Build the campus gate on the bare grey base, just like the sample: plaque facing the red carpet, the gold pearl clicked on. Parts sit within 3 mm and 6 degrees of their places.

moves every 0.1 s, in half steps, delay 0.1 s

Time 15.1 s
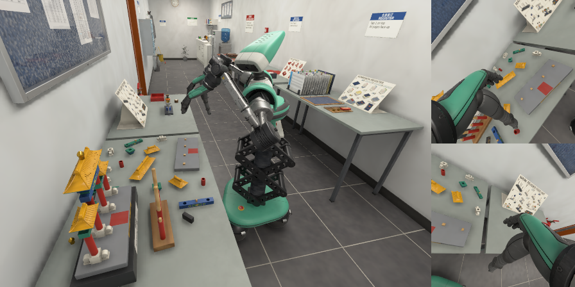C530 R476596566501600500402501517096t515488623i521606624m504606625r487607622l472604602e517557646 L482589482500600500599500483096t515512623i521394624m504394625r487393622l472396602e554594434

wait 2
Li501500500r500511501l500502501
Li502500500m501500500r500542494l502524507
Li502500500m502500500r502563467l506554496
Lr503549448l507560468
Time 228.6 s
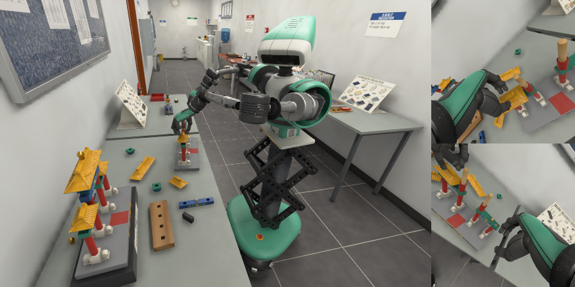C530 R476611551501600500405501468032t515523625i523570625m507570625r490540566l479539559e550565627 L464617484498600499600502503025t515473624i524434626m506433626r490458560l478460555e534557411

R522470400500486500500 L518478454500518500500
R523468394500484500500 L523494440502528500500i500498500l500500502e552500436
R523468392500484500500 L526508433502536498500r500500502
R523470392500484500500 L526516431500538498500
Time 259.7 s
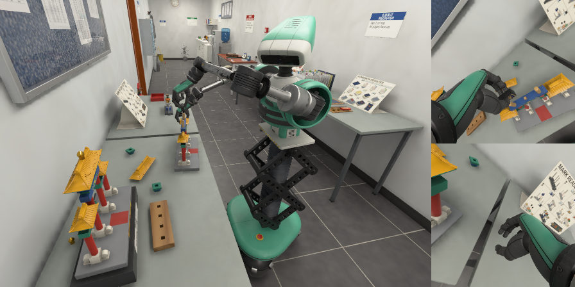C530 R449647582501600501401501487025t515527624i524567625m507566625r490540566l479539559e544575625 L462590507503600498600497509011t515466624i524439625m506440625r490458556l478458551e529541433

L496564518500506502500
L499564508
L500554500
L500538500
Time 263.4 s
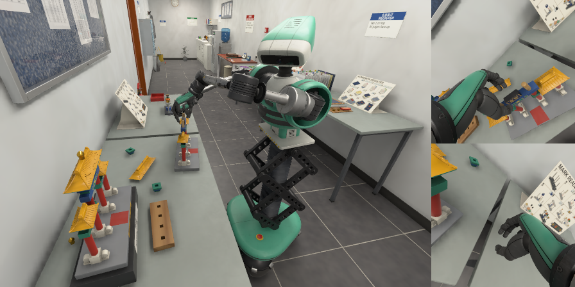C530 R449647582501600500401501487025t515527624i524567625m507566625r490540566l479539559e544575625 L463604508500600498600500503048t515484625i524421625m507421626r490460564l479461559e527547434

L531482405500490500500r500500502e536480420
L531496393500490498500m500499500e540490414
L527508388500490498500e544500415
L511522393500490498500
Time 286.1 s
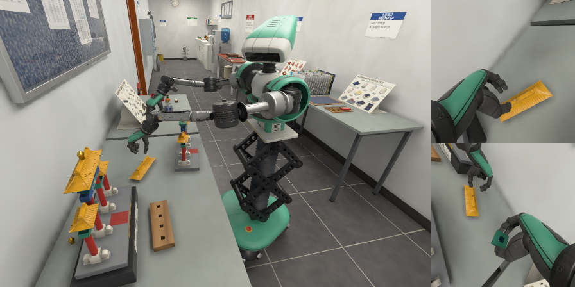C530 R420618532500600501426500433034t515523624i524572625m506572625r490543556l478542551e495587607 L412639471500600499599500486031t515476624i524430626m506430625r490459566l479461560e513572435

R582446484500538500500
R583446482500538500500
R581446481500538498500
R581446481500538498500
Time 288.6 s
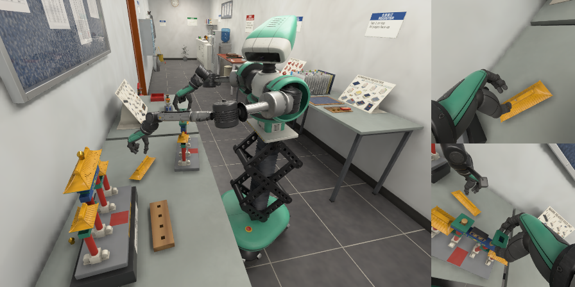C530 R460602522499600500401499490034t515523624i524572625m506572625r490543556l478542551e493581606 L412639471500600499599500486031t515476624i524430626m506430625r490459566l479461560e513572435

R502528502498500504500
R502534502
R500528500
R500520500
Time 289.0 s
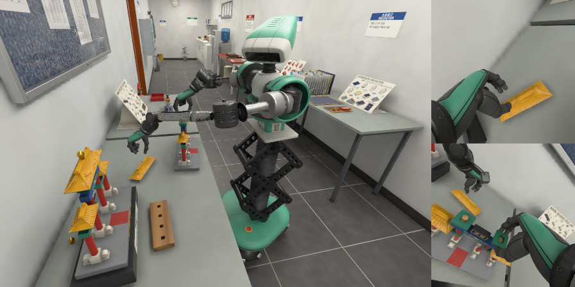C530 R460608523497600499401497490034t515523624i524572625m506572625r490543556l478542551e494583608 L412639471500600499599500486031t515476624i524430626m506430625r490459566l479461560e513572435

R500514500
Rt500515497i499491498m501493498
hold
hold
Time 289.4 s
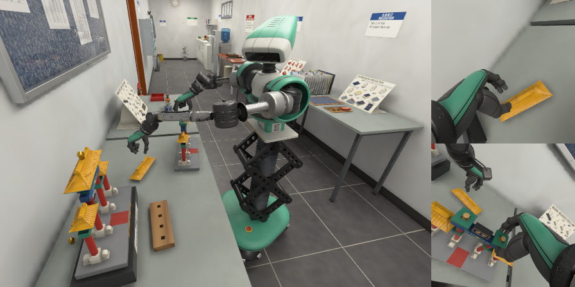C530 R460610522497600499401497490034t515523624i524572625m507572625r490543556l478542551e495584609 L412639471500600499599500486031t515476624i524430626m506430625r490459566l479461560e513572435

hold
Rt501508499i499496499m500497499
Rt501500500i500501500m499500500
Rt500499500m500501500
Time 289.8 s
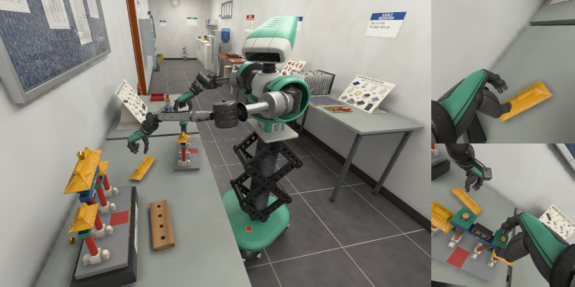C530 R460610523497600499401497490035t514522624i523572625m507572625r490543556l478542551e495584609 L412639471500600499599500486031t515476624i524430626m506430625r490459566l479461560e513572435

Rt500499500i500501500m500502500
Rt500498500i500502500m500502500
Rt500497500i500503500m500503500
Rm500501500
Rt500498500r500500503l500499501
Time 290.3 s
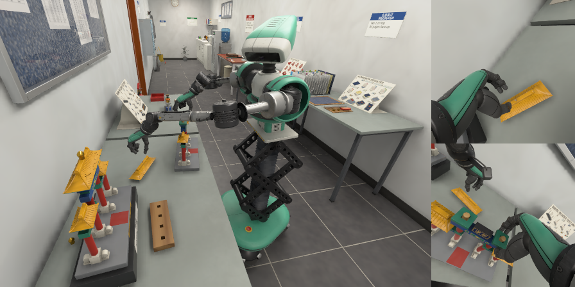C530 R460610523497600499401497490042t515519624i524575625m507576625r490543556l478542551e495584609 L412639471500600499599500486031t515476624i524430626m506430625r490459566l479461560e513572435

R500486500t500495500i500504500m500504500r500499504l501498505 L500510500
R500462500i500504500r500496505l500499504 L502526502
R499448506r500498505l500500504 L502536502
R500450516r500500504l501499504 L500534500
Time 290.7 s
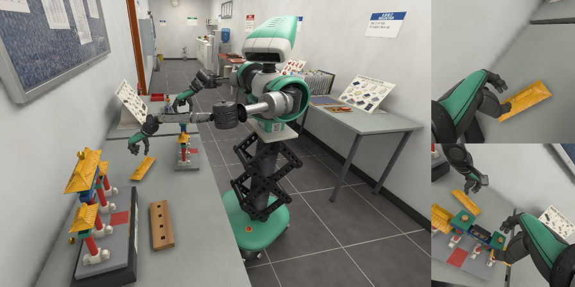C530 R460605523497600499401497490050t514514624i524579625m507579625r490540561l478540555e494583608 L412642472500600499599500485031t515476624i524430626m506430625r490459566l479461560e513573436

R500466538500496500500r500501503l501499504e516478534 L500522500
R498486564500492498500r500500502e539480563 L502510500
R498506588502490498500r500500502e564484588
R498520600502488498500e585482599
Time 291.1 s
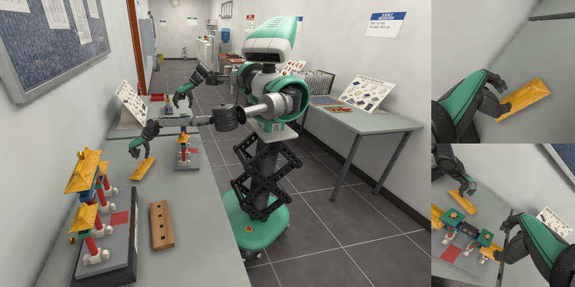C530 R459600532498600499401498486051t515514624i524580625m507580625r490540565l479539559e497579615 L412646471500600499599500485031t515476624i524430626m506430625r490459566l479461560e513576437

R498530604500486498500e601474597
R496534602500486496500e608462589
R496532598500488496500
R497530590502488498500
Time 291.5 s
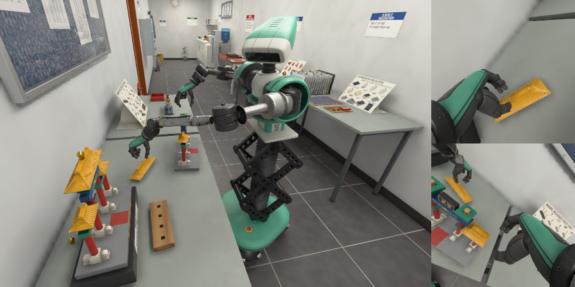C530 R459606553500600499403500477051t515514624i524580625m507580625r490541566l479539559e517574634 L412646471500600499599500485031t515476624i524430626m506430625r490459566l479461560e513576436

R497524578502490498500
R498520566500492498500
R499514546500494500500
R499508522
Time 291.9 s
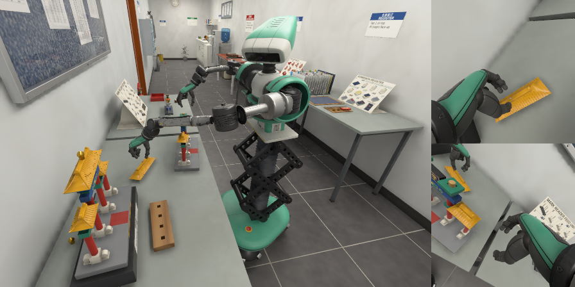C530 R459611568501600500404501470051t515514624i524580625m507580625r490541566l479539559e534565642 L413646471500600499599500485031t515476624i524430626m506430625r490459566l479461560e513576436

R500502504500500500500
hold
hold
L500516502500502500500
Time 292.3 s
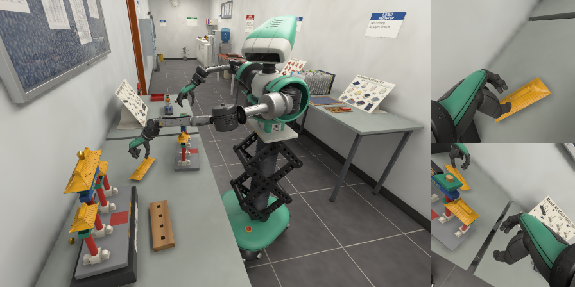C530 R459612570501600500405501470051t515514624i524580625m507580625r490541566l479539559e537563643 L412646471500600499599500486031t515476624i524430626m506430625r490459566l479461560e513576436

L500532502
L500542500
L498536500t500497500i500503500m500503500
L500528498i500502500m500502500l500500499
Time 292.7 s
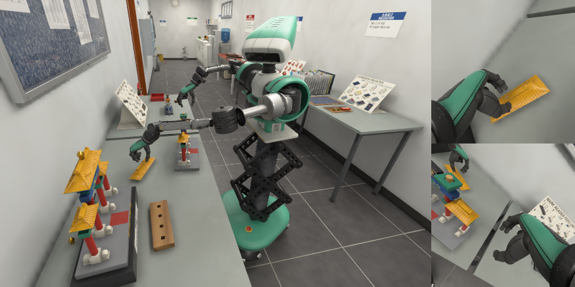C530 R459612570501600500405501470051t515514624i524580625m507580625r490541566l479539559e537563643 L412652471500600499599500485031t515476624i524430626m506431625r490459566l479461560e513579438

L500518500t500491498i499505499m500504499r500500498l500500498
L500508500t500499500i500502500m500501500r500501500l501500500
Lt500494499i500504499m500504499r500500499l501500499
Lt500503501i500499500m500500501r500500501l500500501
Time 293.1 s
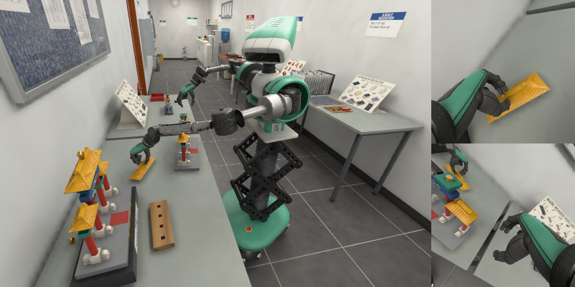C530 R459612570501600500405501470051t515514624i524580625m507580625r490541566l479539559e537563643 L412656471500600500599500485021t515470624i523435625m506435625r490460565l479461559e512582440

Lt500498500i500502500m500502500l499500500
Lt500501501i500500501l500500501
Lt500497500i500504500m500505500
Lt500497500i500505500
Lt500496500i500505500m500505500
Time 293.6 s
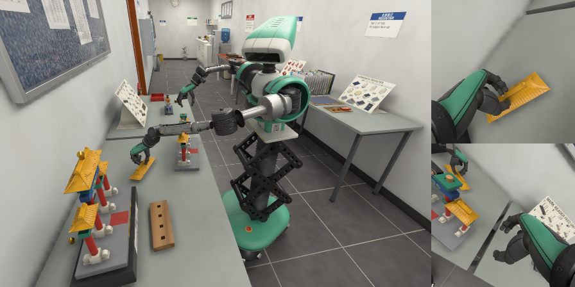C530 R459612570501600500405501470051t515514624i524580625m507580625r490541566l479539559e537563643 L412656471500600499599500485016t515469624i523437625m506438625r490460566l479461560e512582440

Lt500497500i500505500m500505500
Lt500497500i500505500m500505500
Lt499500500i500502500m500501500
Lt500492498i499503499m500503498r500500499l500500499
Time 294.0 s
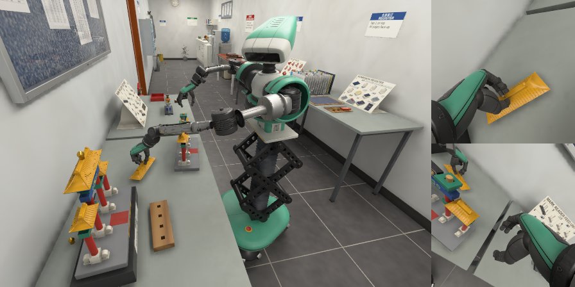C530 R459612570501600500405501470051t515514624i524580625m507580625r490541566l479539559e537563643 L412656471500600500599500485009t515467625i524442626m507443626r490460566l479461560e512582440

Lt501484494i499506497m499506496r500500497l500500497
Lt502479492i498509496m499509495l501500497
Lt502481493r500500497
Li498510497r500500497l501499498
Ll500500498
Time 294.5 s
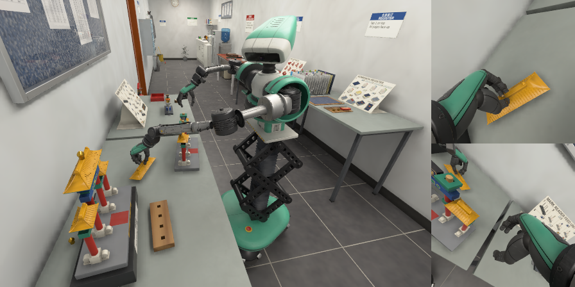C530 R459612570501600500405501470051t515514624i524580625m507580625r490541566l479539559e537563643 L412656471500600499599500485007t515464624i523443625m506443625r491460563l479461557e512582440

Lr499500497l500500498
Ll500500498
Lr500499497l500499498
L500484500
L500456500r500499498l500499498e499470488
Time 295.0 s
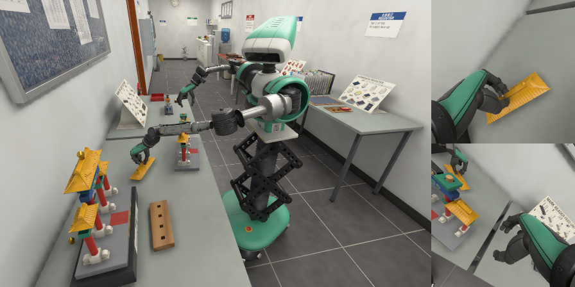C530 R459612570501600500405501470051t515514624i524580625m507580625r490541566l479539559e537563643 L412656471500600500599500485007t515465624i523443626m506443625r490460559l479460553e512582440

L504424502
L509400507
L521392511500496500500r500499499l500499499
L532390518500494500500
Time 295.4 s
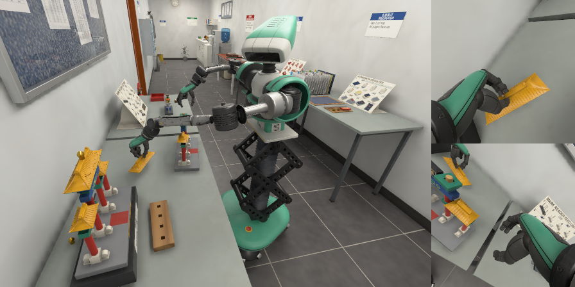C530 R459612570501600500405501470051t515514624i524580625m507580625r490541566l479539559e537563643 L413643472500600499599500485007t515465624i523443626m506443625r490459557l478459552e513574435

L545396525500492498500e521430462
L558402535500492498500
L568410540500492498500
L573416543500492500500
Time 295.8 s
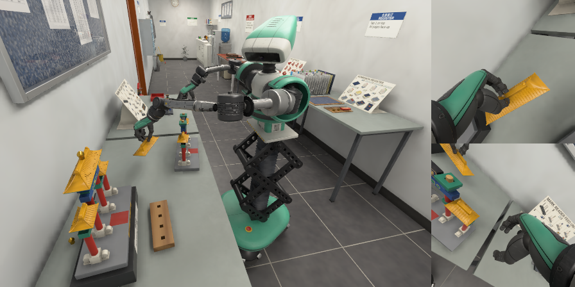C530 R459612570501600500405501470051t515514624i524580625m507580625r490541566l479539559e537563643 L421622476500600499599500490007t515465624i523443626m506443625r490458556l478458551e517561427

L575418543500492498500
L575418543500492498500
Re500500500 L575418545500492498500e519448494
L575420545500490498500e518444500
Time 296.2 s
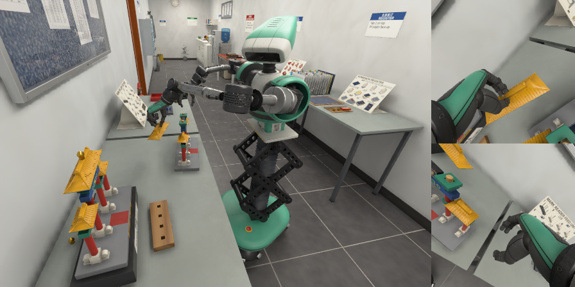C530 R459612570501600500405501470051t515514624i524580625m507580625r490541566l479539559e537563643 L436606485499600499600501496007t515465624i523443626m506443625r490458556l478458551e522551422

L575422551500490498500
L574428559500492498500
L566444570500494498500
L553468577500494498500
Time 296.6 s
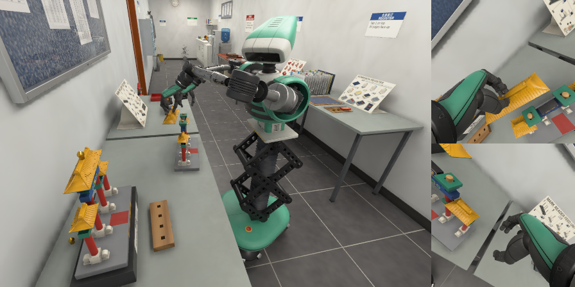C530 R459612570501600500405501470051t515514624i524580625m507580625r490541566l479539559e537563643 L451590494499600500600501502007t515465624i523443626m506443625r490458556l478458551e525541423

L537496575500494498500
L523520561500494500500
L514536538e482500532
R500500500 L508540517
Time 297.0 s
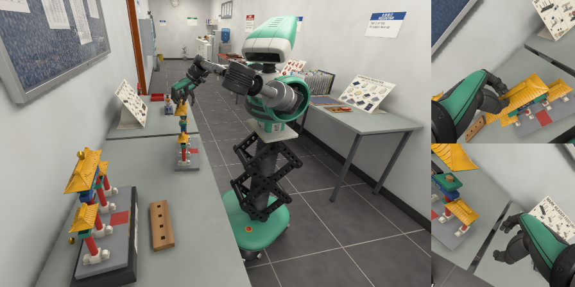C530 R459612570501600500405501470051t515514624i524580625m507580625r490541566l479539559e537563643 L460587507499600500600501506007t515465624i523443626m506443625r490458556l478458551e521538431

L504526504
L502512500
hold
hold
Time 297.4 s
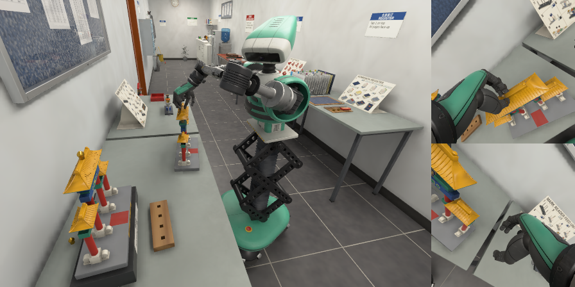C530 R459612570501600500405501470051t515514624i524580625m507580625r490541566l479539559e537563643 L461594511499600500600501507007t515465624i523443626m506443625r490458556l478458551e520539433

hold
L500502498
L500506496504498502500
L502508496505498505500
L502508498
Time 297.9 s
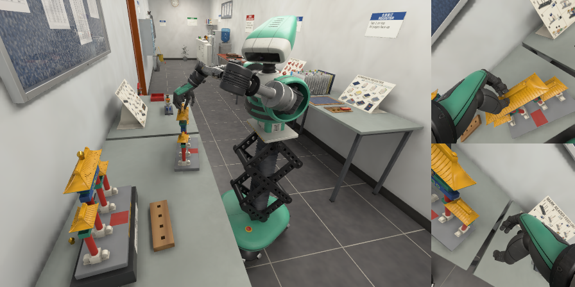C530 R459612570501600500405501470051t515514624i524580625m507580625r490541566l479539559e537563643 L461595510499600501600501508007t515465624i523443626m506443625r490458556l478458551e520539432

L500508500i499510495m500508497r499499499
L500510502
L500510502
L500510500
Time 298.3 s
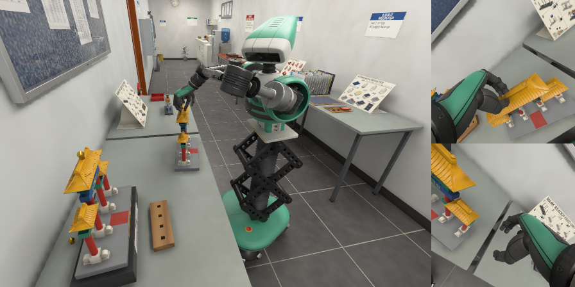C530 R459612570501600500405501470051t515514624i524580625m507580625r490541566l479539559e537563643 L461597510497600502600502508007t515465624i524443625m507443625r490457556l478458551e520541431

hold
L502504500
hold
hold
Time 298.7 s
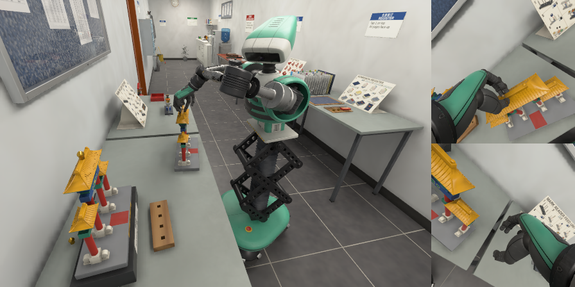C530 R459612570501600500405501470051t515514624i524580625m507580625r490541566l479539559e537563643 L461598510497600502600503508007t515465624i524443625m507443625r490457556l478458551e519541431

L500500500
Lt501491497i499505498m499504498
Lt500499500i500501500m500501500
Lt500501500i500499500m500499500
Lt500501500i500498500m500498500
Lt500502500i500498500m500498500
Li500498500m500497500
Lm500498500
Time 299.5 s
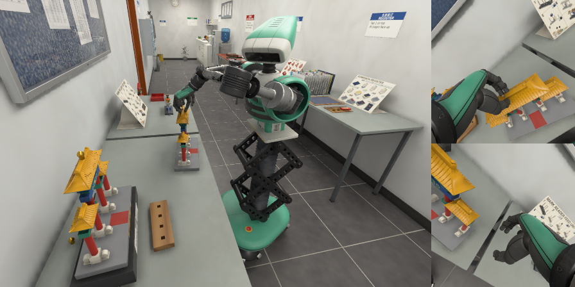C530 R459612570501600500405501470051t515514624i524580625m507580625r490541566l479539559e537563643 L461598511497600502600503508012t515467624i524441625m507441625r490457556l478458551e519541431

Li500498500m500497500r500502504l500502504
R500488500 L500486498t500504500i500494500m500495500r500501504l500501503
R500470500 L500464498t500505500m500495500r500502507l501502505
R500454498 L499450492i499495500m500496500l501500503
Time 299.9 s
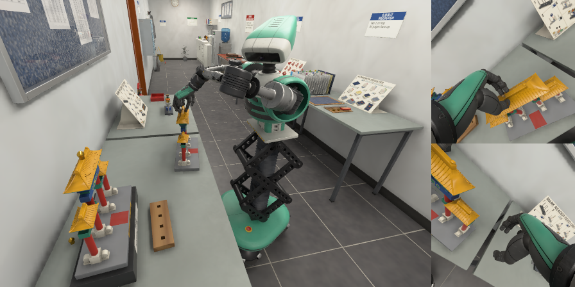C530 R459611570501600500405501470051t515514624i524580625m507580625r490541566l479539559e537563643 L461598510497600502600502508017t515469624i524438625m507437625r490459559l478460554e520541431

R500446500 L498448480t500504500i499496500m500496500r500500503l500500503e518478486
R500446500 L497460455500500498500t500503500r500500502l500500502
R500450498 L496472431498500498500r500500502
R500466498 L496486411496500498500l501500501
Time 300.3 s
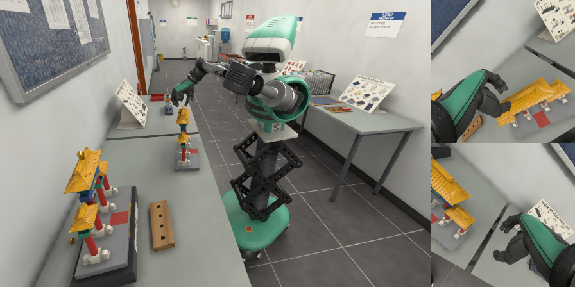C530 R458601570501600500405501470051t515514624i524580625m507580625r490541566l479539559e536563642 L461588506498600502600502508028t515474624i523431625m507431625r490459564l478460557e523538428

R500484498 L495496403496500498500r500500501l501500501
L495508407498500496500e543512447
L496520417498500496500l500501501
L497528437498500498500
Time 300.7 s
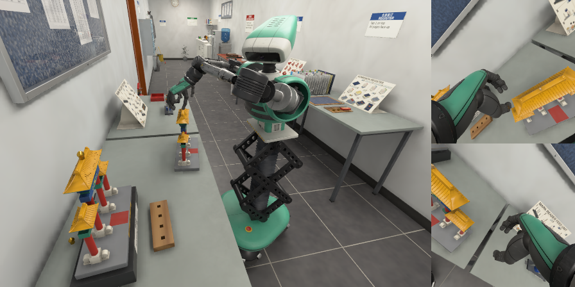C530 R458597570501600500405501470051t515514624i524580625m507580625r490541566l479539559e535563642 L459587487500600500600500508030t515475624i523431625m507431625r490460566l479460559e531540416

L498538462
L498532482
L499518494
L500504500
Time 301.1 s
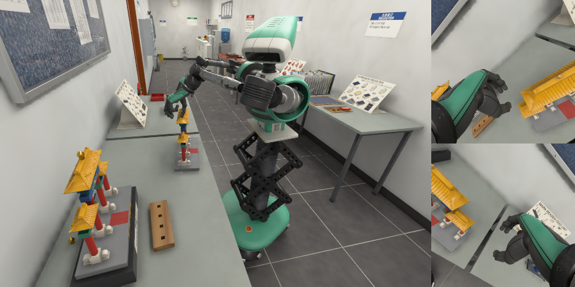C530 R458597570501600500405501470051t515514624i524580625m507580625r490541566l479539559e535563642 L459594478501600500600499508030t515475624i523431625m507431625r490460566l478461559e535544411

hold
hold
B500501499
B499504497
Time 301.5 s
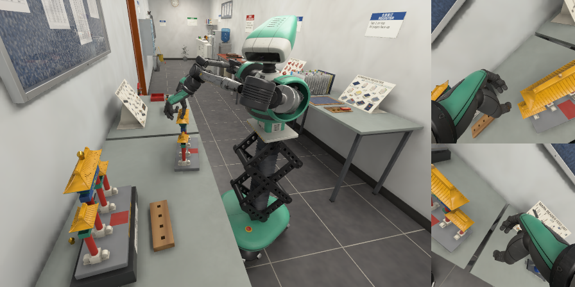C530 R458597570501600500405501470051t515514624i524580625m507580625r490541566l479539559e535563642 L459595478501600500600499508030t515475624i523431625m507431625r490460566l478461559e535545411

R500498500 B497509494
B496514491
B495519487
B493524484
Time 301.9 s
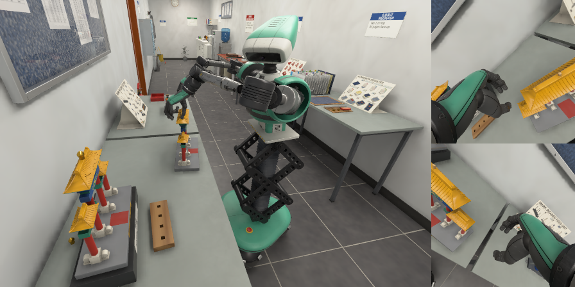C530 R461597569501600500404501471051t515514624i524580625m507580625r490541566l479539559e539563640 L459595478501600499600499507030t515475624i523431625m507431625r490460566l478461559e535545408

B492529481
B491533478
B490537475
B489541472
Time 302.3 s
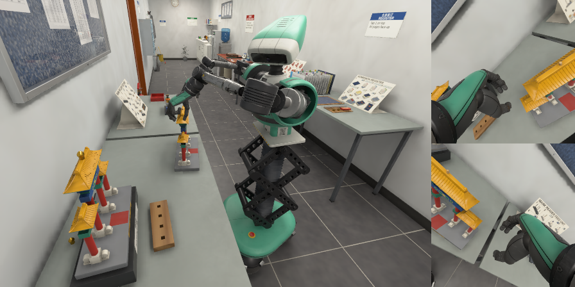C530 R469597565501600500403501476051t515514624i524580625m507580625r490541566l479539559e550563631 L463594473501600499600499501030t515475624i523431625m507431625r490460566l478461559e534544400

B489545469
B488548467
B487551466
B486554464
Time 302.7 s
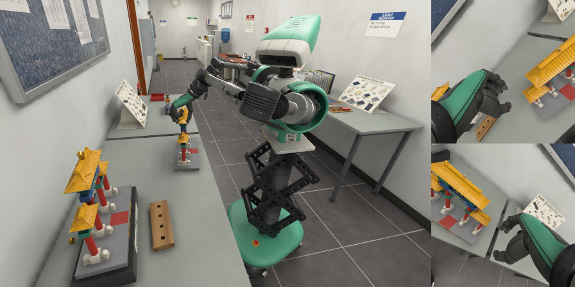C530 R481597557501600500401501485051t515514624i524580625m507580625r490541566l479539559e568563617 L468594467501600499600499493030t515475624i523431625m507431625r490460566l478461559e532545388

B485557462
B485558461
B485559460
B485560459
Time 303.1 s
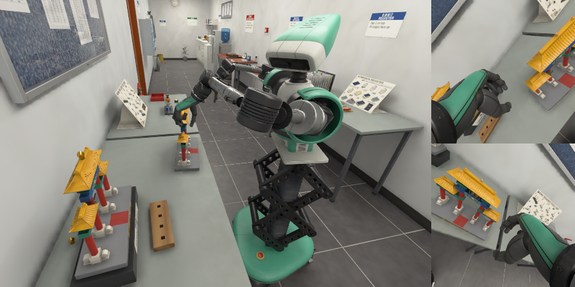C530 R496597546501600500400501495051t515514624i524580625m507580625r490541566l479539559e589563596 L473594457500600499598499482030t515475624i523431625m507431625r490460566l478461559e529545372

B485561459
B485561459
B485561459
B485561459
